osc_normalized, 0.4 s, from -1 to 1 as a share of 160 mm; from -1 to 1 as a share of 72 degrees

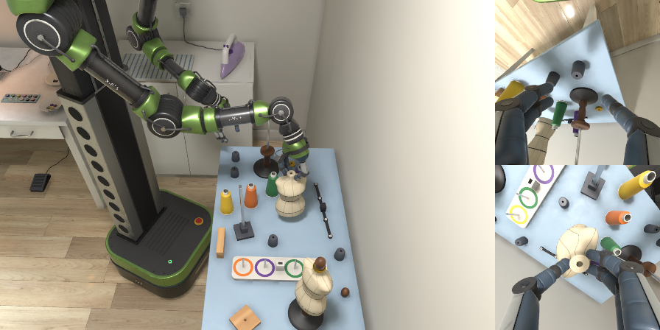R 666 18 1027, 0 -2 -100, -95 32 -1, 21, tips 0 -18 145, 12 21 147, -12 18 146. L 323 212 902, 45 -16 -88, 16 98 -10, 71, tips 0 45 146, 12 -44 147, -12 -43 147. Base. Camera 911 -794 1977, -31 60 -74, 89 45 0

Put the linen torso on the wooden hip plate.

[-0.411, 0.110, 0.376, -0.016, -0.015, 0.034, 0.91, 0.000, 0.014, -0.013, 0.000, -0.020, -0.013, 0.000, -0.014, -0.007, 0.000, 0.000, 0.000, 0.000, 0.000, 0.000, -0.13, 0.000, 0.000, 0.000, 0.000, 0.000, 0.000, 0.000, 0.000, 0.000, 0.000, 0.000, 0.000]
